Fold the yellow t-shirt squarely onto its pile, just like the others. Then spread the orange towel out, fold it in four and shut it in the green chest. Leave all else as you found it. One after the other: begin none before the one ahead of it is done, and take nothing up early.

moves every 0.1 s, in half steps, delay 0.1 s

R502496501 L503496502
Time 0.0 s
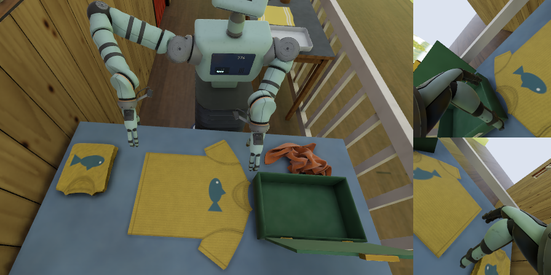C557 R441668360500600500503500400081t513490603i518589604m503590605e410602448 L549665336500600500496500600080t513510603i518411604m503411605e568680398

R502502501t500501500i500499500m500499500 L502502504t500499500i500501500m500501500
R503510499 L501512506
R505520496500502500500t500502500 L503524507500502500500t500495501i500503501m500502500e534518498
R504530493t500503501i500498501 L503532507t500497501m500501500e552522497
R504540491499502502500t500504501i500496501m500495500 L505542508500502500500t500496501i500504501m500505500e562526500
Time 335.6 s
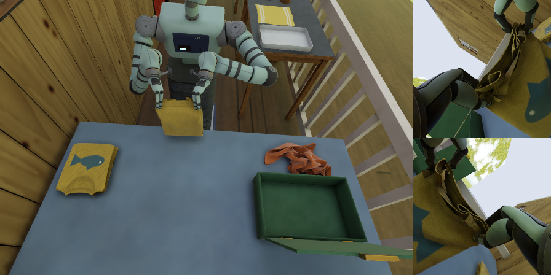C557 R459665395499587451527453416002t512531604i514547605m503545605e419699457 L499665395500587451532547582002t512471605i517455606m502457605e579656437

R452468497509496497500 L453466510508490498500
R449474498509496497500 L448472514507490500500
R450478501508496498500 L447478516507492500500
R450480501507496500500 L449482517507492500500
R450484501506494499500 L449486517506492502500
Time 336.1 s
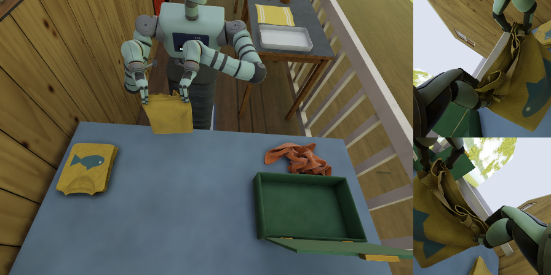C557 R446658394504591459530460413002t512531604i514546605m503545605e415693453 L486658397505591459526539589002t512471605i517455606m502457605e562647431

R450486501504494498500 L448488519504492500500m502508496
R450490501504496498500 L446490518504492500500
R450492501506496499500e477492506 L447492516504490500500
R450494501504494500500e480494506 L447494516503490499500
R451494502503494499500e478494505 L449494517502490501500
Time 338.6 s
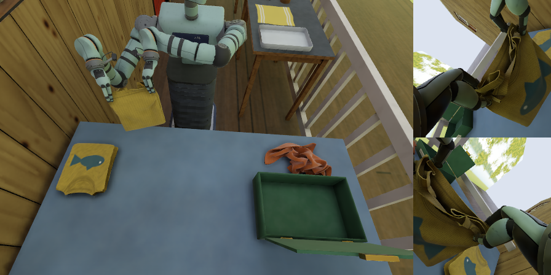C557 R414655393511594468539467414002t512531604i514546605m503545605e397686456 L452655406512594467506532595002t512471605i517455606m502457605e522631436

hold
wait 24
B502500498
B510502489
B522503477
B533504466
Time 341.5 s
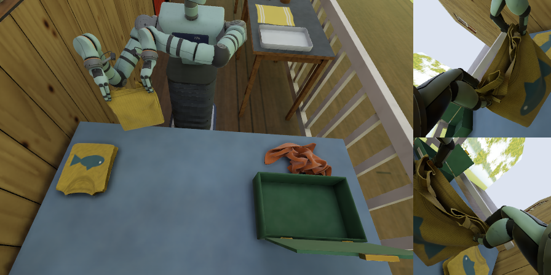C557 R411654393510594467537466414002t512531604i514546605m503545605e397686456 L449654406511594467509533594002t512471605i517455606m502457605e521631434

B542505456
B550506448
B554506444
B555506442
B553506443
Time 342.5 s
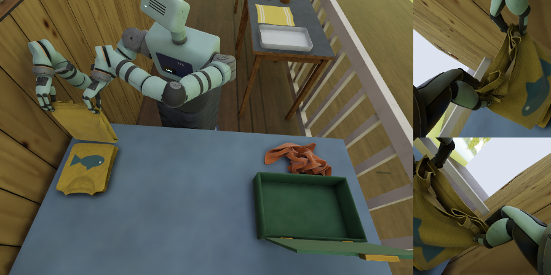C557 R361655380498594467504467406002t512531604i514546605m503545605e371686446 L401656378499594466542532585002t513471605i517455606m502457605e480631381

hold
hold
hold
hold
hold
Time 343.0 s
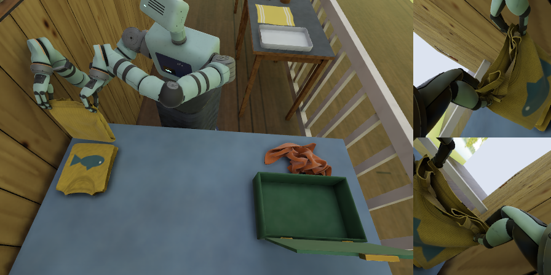C557 R360654381497594466503466406002t512531604i514546605m503545605e369686445 L400654379498594465543532584002t513471605i517455606m502457605e477631378

hold
hold
hold
hold
hold
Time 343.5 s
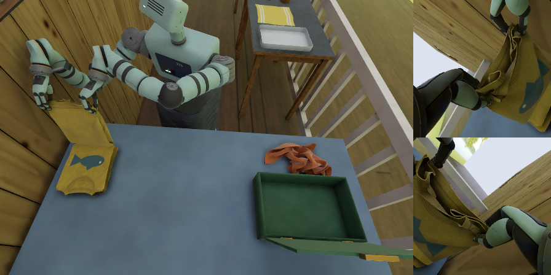C557 R360655380498594466503467406002t512531604i514546605m503545605e369686445 L400655378498594466543532585002t513471605i517455606m502457605e477631378

hold
hold
hold
hold
hold
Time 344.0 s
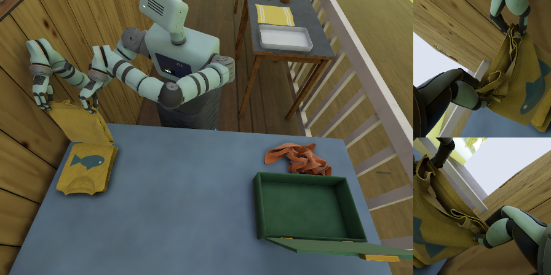C557 R360655380498594467503467406002t512531604i514546605m503545605e369686445 L400655378498594466543532585002t513471605i517455606m502457605e477631378

hold
hold
hold
hold
hold
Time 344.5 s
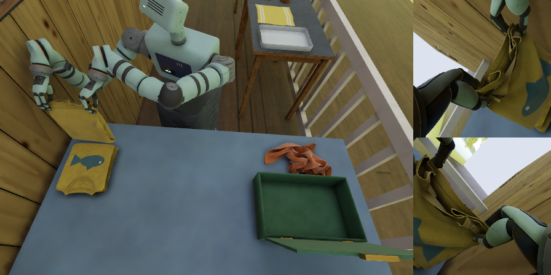C557 R360655380498594467503467406002t512531604i514546605m503545605e369686445 L400655378498594466543532585002t513471605i517455606m502457605e477631378

hold
hold
hold
hold
hold
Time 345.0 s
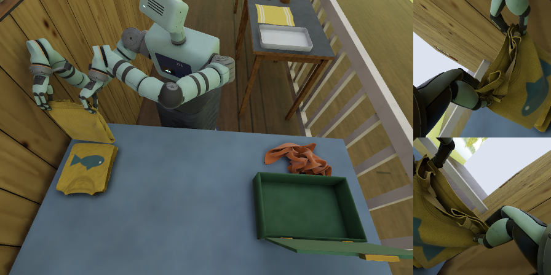C557 R360655380498594466503467406002t512531604i514546605m503545605e369686445 L400655378498594466543532585002t513471605i517455606m502457605e477631378

hold
hold
hold
hold
hold
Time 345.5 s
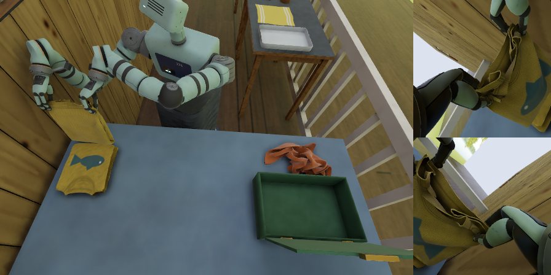C557 R360655380498594466503467406002t512531604i514546605m503545605e369686445 L400655378498594466543532585002t513471605i517455606m502457605e477631378

hold
hold
hold
hold
hold
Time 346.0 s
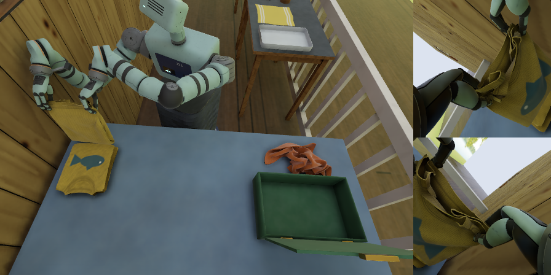C557 R360655380498594466503467406002t512531604i514546605m503545605e369686445 L400655378498594466543532585002t513471605i517455606m502457605e477631378

R502500501 L502502501
R500506500 L502510501
R498514499500498500500 L500518500502500501500
R497518498503498499500 L497524498503498499500
R497524491 L498528492504498500500
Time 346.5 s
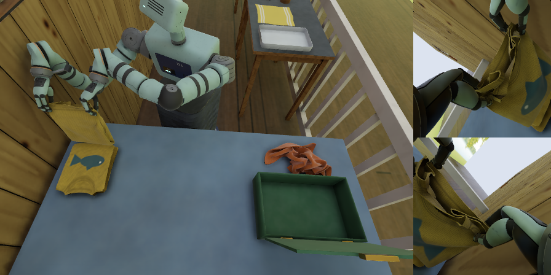C557 R359658380498594467504467406002t512531604i514546605m503545605e370688445 L399659378498594466542531585002t513471605i517455606m502457605e476633378

R497526482503500499500 L501530484504500500500
R501524472504500500500e526510478 L503526473504500500500
R503520466504500500500 L503520466504500500500
R503518466504500500500 L501518465504500500500
R502518468504500500500 L501518465
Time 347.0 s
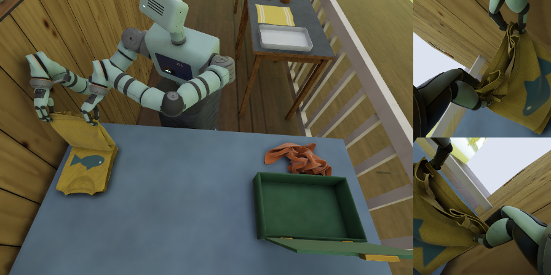C557 R358665373499596470504471405002t512531604i514546605m503545605e375691442 L398667371499596470542527587002t513471605i517455606m502457605e478640376

R501516465 L501514465503500499500
R501514465502500501500 L502514463
R502514463 L502514463502500501500
R502514463503502499500 L502514463503500502500
R501516465503502499500 L503514466
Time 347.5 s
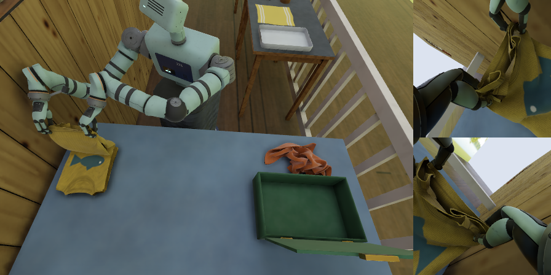C557 R357671363499596473504473404002t512531604i514546605m503545605e378690438 L398672361499596473542525587002t513471605i517455606m502457605e480644373

R500518467502500501500e514494483 L503518466503500499500
R502520468502500501500 L503520466503500499500
R502520468502500501500 L502518468
R502520468502500501500 L502520468502500501500
R502520468502500501500 L502520468
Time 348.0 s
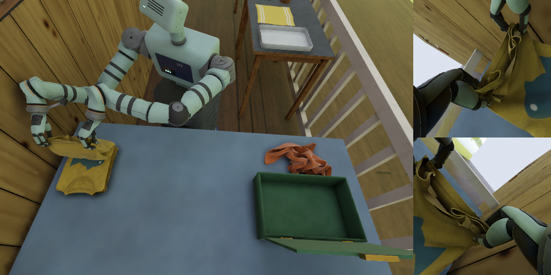C557 R357677353499597476504476403002t512531604i514546605m503545605e381688434 L397678351499597475542523588002t513471605i517455606m502457605e482648372

R503518473502500501500 L501518472502500501500
R501514479 L502514478
R503510485 L503510485502500501500
R502506489500502500500 L504506491
R502502497 L505502496
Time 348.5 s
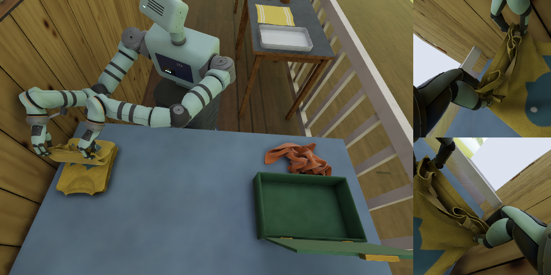C557 R357683346499597477504477403002t512531604i514546605m503545605e382686432 L397683344499597477542521588002t513471605i517455606m502457605e483651371

hold
R503496502
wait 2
R504500498 L502500497
R503504492502500501500 L503504492503502499500
R503508488 L505508489
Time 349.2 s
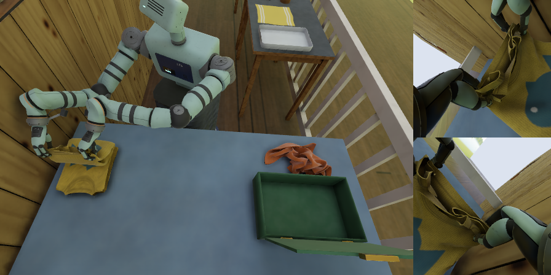C557 R357683345499597477503477403002t512531604i514546605m503545605e383686432 L397684343498597477542521588002t513471605i517455606m502457605e483651371

R503512485503500499500 L504512486
R503516481 L503516481503500499500
R504520479503500499500 L502520478
R503522476 L503522476503500499500
R503522476504500500500 L503522476504500500500
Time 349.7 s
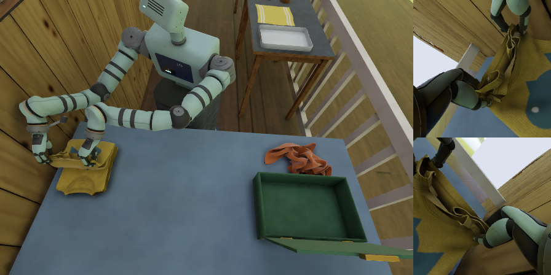C557 R356689340499598480504480402002t512531604i514546605m503545605e383684429 L397689338499598480543519589002t513471605i517455606m502457605e483653371

R502522478 L502522478504500500500
R502524478504500500500 L504524479504500500500
R502522478504500500500 L504524479504500500500
R504522479504500500500 L502524478504500500500
R503524481504500500500 L502524478506500499500
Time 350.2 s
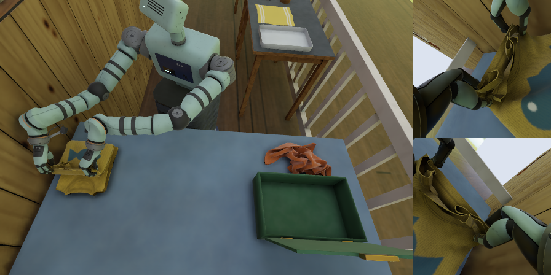C557 R356696333500599484504485401002t512531604i514546605m503545605e384678426 L397696332499599484542515589002t513471605i517455606m502457605e482656372

R503524481504500500500 L503524481506500499500
R503522485504500500500 L503522485504500500500
R502518489 L505518489503500502500
R503512495502500501500 L505514492502500501500
R504508498 L505510496i499517493
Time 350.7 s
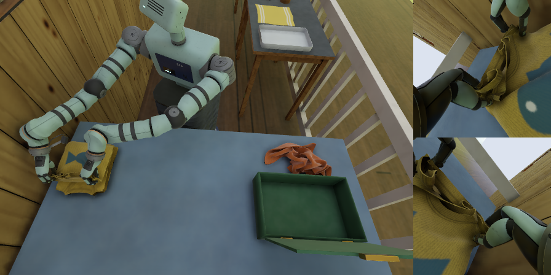C557 R356704328500599489504489401002t512531604i514546605m503545605e385669421 L396703326500599489542510590002t513471605i517455606m502457605e478658375

R503502502502500501500
L504502500500500500500
hold
Lt502474489m502508496
hold
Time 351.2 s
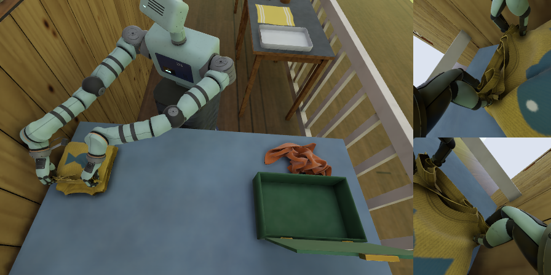C557 R356705327499599490504490401002t512531604i514546605m503545605e386665420 L396705325500599490542510590002t513471605i518455606m502457605e477659376

hold
hold
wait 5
R505496503498500499500t503520492i503486494m500494497 L504498500t502476491i498516493m501508496
R505494503496502500500t502511496i503491496m500498498 L504498500496500500500t501484495i499509496m500503497
R505494503494502501500t501500500i502502500m500504500 L506496499494500501500t500498498i499497499m500495499
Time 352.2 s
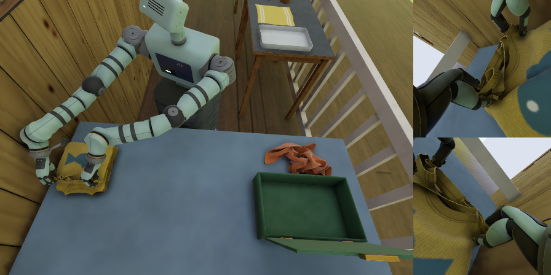C557 R356705327500599489504489401003t513531604i516546605m503545605e386664420 L396705325500599489542510590003t513471605i519455606m504456606e477659377

R506494502494500501500t499498500i500503500 L506496499494500501500t499497499i498499499m500497499
R506494502494500498500t499493500i500508499m500509500 L504496498496500500500t499503499i499494498m500492499
R506492502493500500500t499496500i501504499m500504500 L504494498496500500500t499501499i499498498m500496499
R504494500494500501500t499491500i501509499m500507500 L506494499493500500500t499506499i499493498m500491499
R504494500496500500500t500496500i500503500m500503500 L507494497493500500500t499504500i500496499m500497500
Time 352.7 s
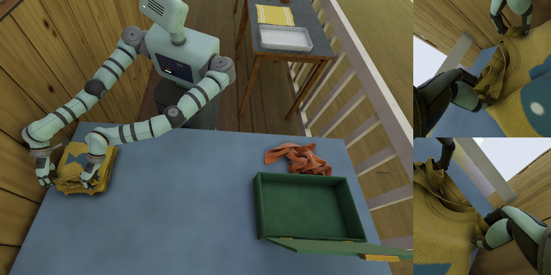C557 R356704326499599484503484401015t513526604i518553605m503553605e386670422 L396704324500599484542514589012t513473604i517448605m503448605e478659376

R504492500494500501500t500493500i500506500m500507500 L504492498494500501500t500509500i500491499m500493501
R504492500494500501500t500498500i500502501m500503500 L504492498494500501500t500508500i500495501m500497501
R504492500494500501500t500494500i500505500m500506500 L504494498494500501500t500509500i500494501m500493500
R504490500494500501500t500497500i500502500m500503500 L504494498494500501500t500503500i500499501m500497500
R504492500496500500500t500493500i500506500m500507500 L504492498496500500500t500505501i501495501m500493500
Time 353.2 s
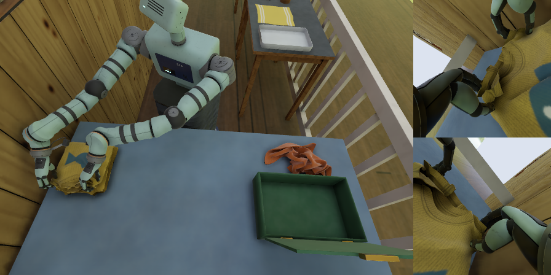C557 R356703324499598479503479402029t512519604i518560605m503560605e386671422 L396704322499598479542520589032t512484604i517439605m503440605e478659376

R504492498496500500500t500498500i500502500m500502500 L505492496496500500500t500501500i501498500m500497500
R504492498494500501500t500493500i500507500m500506500 L505492496494500501500t501505500i500494500m500493500
R504490498494500501500 L504492498494500501500
Rm500504500 L504494500i500496500
Lt500502500
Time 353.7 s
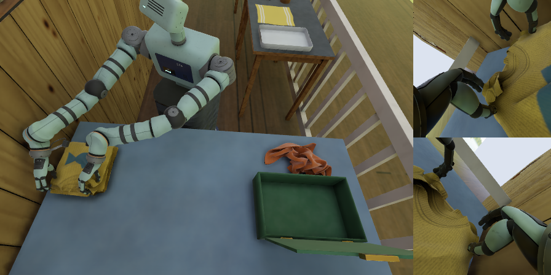C557 R356702322499597475503475403044t512511604i518568605m503567605e386670422 L396702320499597474542524588043t513488604i518433605m503432605e478659376

hold
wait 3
R506496506
R506496509
hold
hold
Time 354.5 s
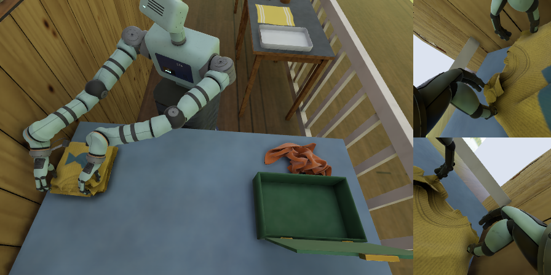C557 R356702323499597475503475403046t512510604i518568605m503568605e386671422 L396702320499597474542524588045t513490604i518432605m503431605e478659376

hold
R505490503496500500500m500501500 L504490500497500501500
R504484500493500500500t500499500i500501500 L504482498493500500500t500501500i500499500m500499500
R503476499490500501500 L505474496490500501500
R501468498487500501500m500501500 L507468497487500501500
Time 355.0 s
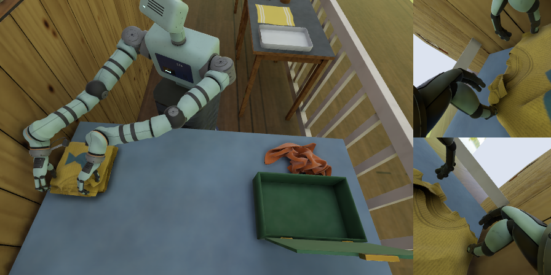C557 R356700322499596471503471404047t512510604i518569605m503569605e386672422 L396700319499596471542527587046t513490604i518431605m503431605e478658376

R503458502487500501500 L508458503489500502500t500501500i500499500e508482491
R506450509490500501500 L509450508492500502500e509476489
R508448517 L512448515493500500500
R508450522496500500500 L513450520
R508452524 L514452523
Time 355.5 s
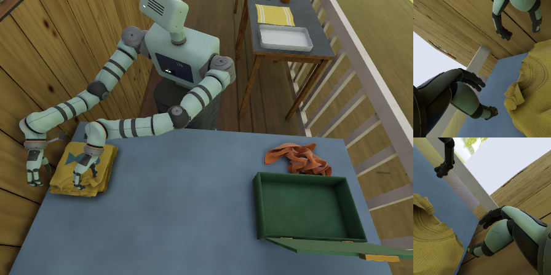C557 R356689323498593463503463407047t512509604i518569605m503570605e385676424 L397688321498593463542535584047t513491604i518430605m503431605e482654372

R510452528 L514454526
R510456533 L516456531
R509460534502500501500 L516458534
R512460536503500499500 L517462537
R511464538 L517466537503500499500e509484494
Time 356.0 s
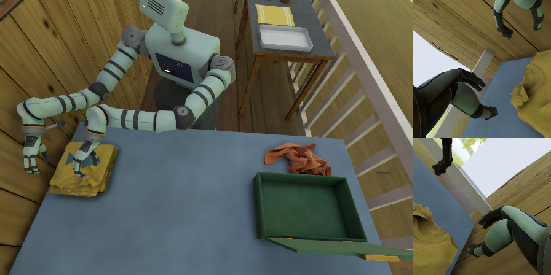C557 R358677331498593463503463407048t512509604i518569605m503570605e384680427 L401677329498593463542535584048t513491604i518430605m503431605e487649368

R511472535503498499500 L515472536
R511476531504498500500 L514478530504500500500
R508482524 L511482524
R505488518503500499500e504502498 L508486517503500499500
R505492510 L505492510
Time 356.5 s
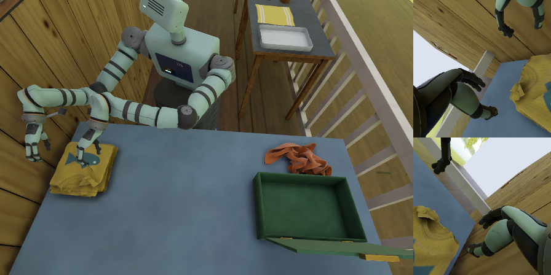C557 R360672339498594465504465406048t512509604i518569605m503570605e383682429 L404671337497594465542533585048t513491604i518430605m503431605e490646367

hold
hold
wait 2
R502496501
R501496498
hold
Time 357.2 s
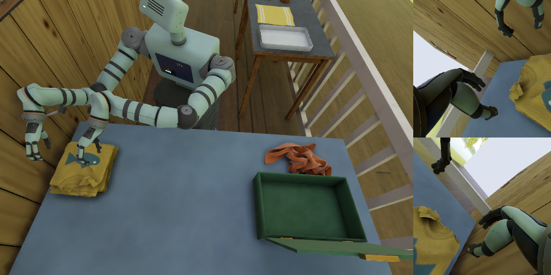C557 R360671340499594465504465406048t512509604i518569605m503570605e383682429 L404671337498594466542532585048t513491604i518430605m503431605e490646366

hold
hold
L501502503501500503500t500497500i500502500m500501500
L497508505500502504500t500492500i500505500m500503500
L494514506500504507500t500496500i500504500m500504500
L491518506502506508500t500494500i500504500
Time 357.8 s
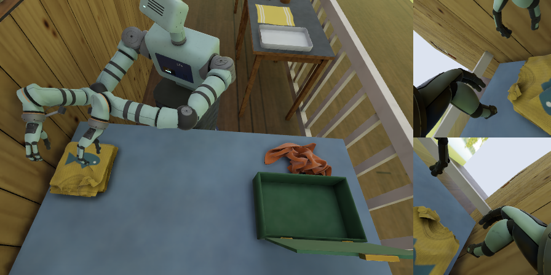C557 R360671340499594465504465406048t512509604i518569605m503570605e383682429 L403673338495594466542533584041t513487604i518433605m503432605e490647366

L491524506501508510500t500499500
L488530507500508512500t500496500i500505500m500505500
L487532506498508511500t500496500i500505500m500505500
L487532506498508511500i500505500m500507500
L487534506496508509500t500496500i500505500m500505500
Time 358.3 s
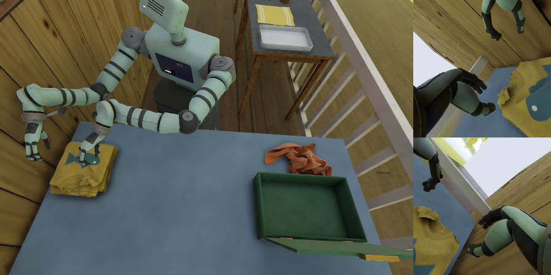C557 R360671340499594465504465406048t512509604i518569605m503570605e383682429 L398681339484593466545537581031t513482605i518439605m503438605e491653366

L488532504496508507500t500494500i500505500m500505500e498516503
L489532502494508506500t500496500i500505500m500505500
L489532502492508505500t500494500i500505500m500505500
L487534501492506505500i500505500m500505500
L488534500492506505500t499496500i500505500m500505500
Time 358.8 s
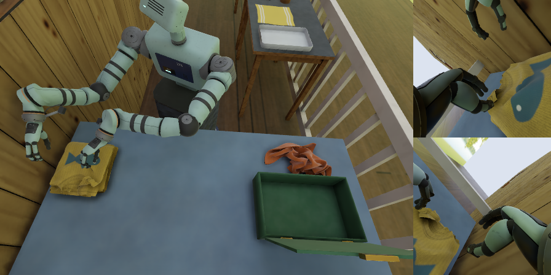C557 R360671340499594465504465406048t512509604i518569605m503570605e383682429 L394691339477590463549544576017t513476605i518446605m503446605e491658366

L491534496491506506500t499496500i500505500m500505500
L493532493491504506500t500495500i500505500m500505500
L496524483494502506500t500495500
L498516473494502506500t501495499i500504499m500502499
L500510467495500504500t501489496i499508497m500505498e493500503
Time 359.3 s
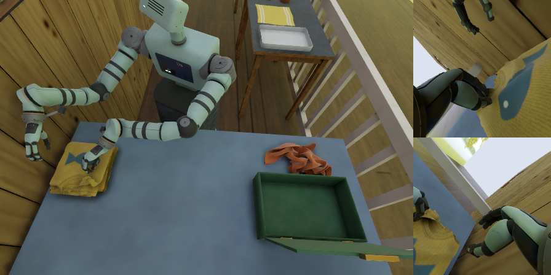C557 R360671340499594465504465406048t512509604i518569605m503570605e383682429 L391700336471586458549551570004t513469605i518453605m503453605e490664368

L502504463495500504500t500499500i499500500m500501500e494494501
L500498462i500498501
L500496462496500502500m500498501
L502496463495500504500
L502496463
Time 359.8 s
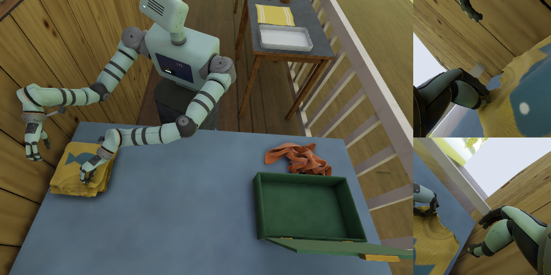C557 R360671340499594465504465406048t512509604i518569605m503570605e383682429 L390701326469583455548555568001t513467604i517454605m503454605e489664369

L502496463496500502500
L502494463495500504500
L506486468
L508476477
L513468487
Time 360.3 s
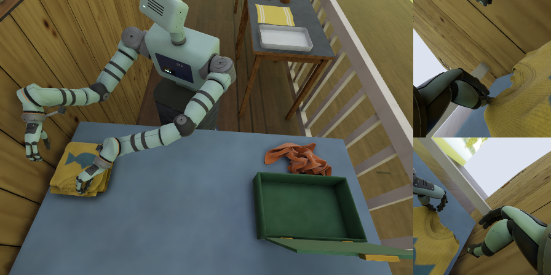C557 R360671340499594465504465406048t512509604i518569605m503570605e383682429 L390700315467581452547558566001t513468605i518454605m503453605e488663370

L517464496t500501500i500499500
L518462505501498498500e513476487
L519462512504496498500m500499500
L517464518504496498500t500501500i500499500
L518464521505496496500t500502500i500498500m500498500
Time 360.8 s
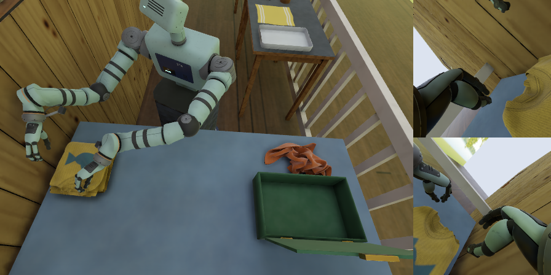C557 R360671340499594465504465406048t512509604i518569605m503570605e383682429 L394691315468582453546557568003t513469605i518453605m503453605e492658366

L518466524507496497500
L517468525507494497500t500502500i500498500m500498500
L515470524506494494500m500498500
L515468524506496494500t500502500i500498500m500497500
L517468525507496497500m500498500
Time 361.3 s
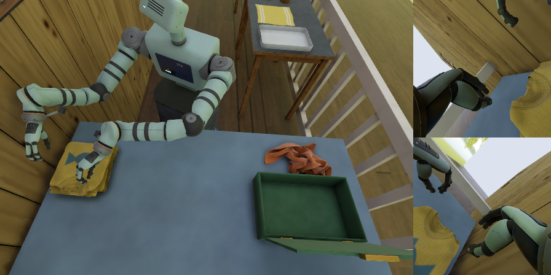C557 R360671340499594465504465406048t512509604i518569605m503570605e383682429 L398683321474586456545551573008t513471605i518450605m503450605e495654364

L517470525507494497500t500502500i500498500m500498500e504480498
L516470527506494494500t500502500i500498500
L515470529506496494500t500502500i500498500m500498500
L514472530506496494500t500502500i500498500m500498500
L514474530506494494500t500502500i500498500m500498500
